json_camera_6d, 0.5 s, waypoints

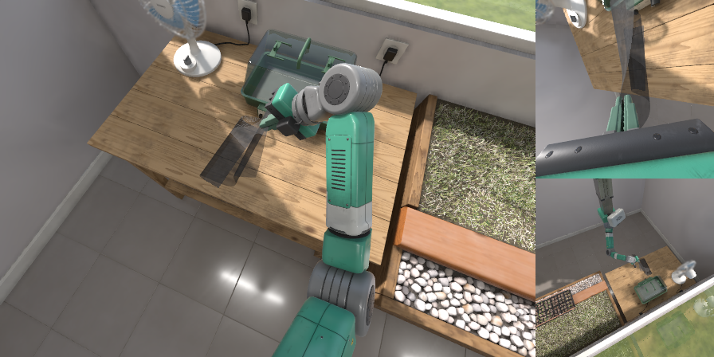R -3 -129 526, -60 4 80, 70 51 50, 2. Base. Camera 724, 0 -36 -93
{"arm": {"position": [-0.003, -0.129, 0.526], "rotation": [0.385, -0.861, 0.332, 0.705, 0.507, 0.497], "gripper": 0.002}, "base": [0.000, 0.000, 0.000]}

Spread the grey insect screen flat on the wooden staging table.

{"arm": {"position": [-0.105, -0.191, 0.483], "rotation": [0.384, -0.862, 0.330, 0.714, 0.504, 0.486], "gripper": 0.005}, "base": [0.000, 0.000, 0.000]}
